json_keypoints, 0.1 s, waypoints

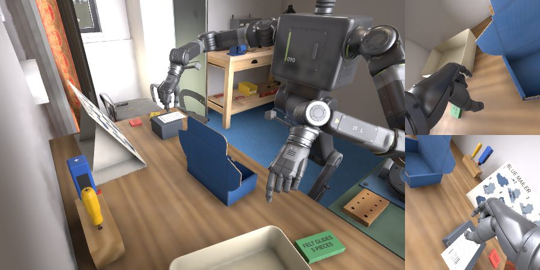R 481 -308 152, 3 4 -100, 88 47 4, 26, tips 15 19 124, 15 75 125, 6 44 74, -10 41 66, -22 39 59. L 460 252 103, 0 -1 -100, -96 -28 0, 51, tips 15 -2 125, 15 -93 125, 7 -44 74, -10 -40 66, -21 -39 59. Base. Camera 897 515 553, -50 -70 -51, -82 58 0
{"right": {"points": [477.9, -312.5, 271.7, 461.0, -318.8, 150.8, 501.3, -297.2, 152.8], "thumb": [14.8, 18.6, 124.5], "index": [15.3, 74.9, 125.1], "middle": [6.4, 43.6, 74.4], "ring": [-9.9, 40.5, 65.7], "little": [-21.6, 38.5, 59.1]}, "left": {"points": [459.4, 253.0, 223.1, 425.6, 242.3, 103.0, 494.0, 262.1, 103.1], "thumb": [15.1, -1.9, 124.6], "index": [15.1, -92.5, 125.0], "middle": [6.5, -43.6, 73.9], "ring": [-9.6, -40.4, 66.1], "little": [-21.2, -39.0, 59.5]}, "base": [0.0, 0.0, 0.000]}

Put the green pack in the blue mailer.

{"right": {"points": [474.5, -383.7, 271.7, 454.9, -385.4, 151.0, 500.3, -376.7, 152.4], "thumb": [14.8, 18.0, 123.9], "index": [14.9, 75.1, 125.0], "middle": [6.4, 43.7, 75.1], "little": [-20.9, 38.4, 58.0]}, "left": {"points": [455.2, 297.5, 222.5, 426.2, 278.1, 102.4, 485.4, 317.5, 102.7], "thumb": [15.3, -1.3, 124.2], "index": [15.1, -92.3, 125.0], "middle": [6.5, -43.7, 73.5], "ring": [-9.6, -40.4, 66.2], "little": [-20.8, -39.0, 58.9]}}
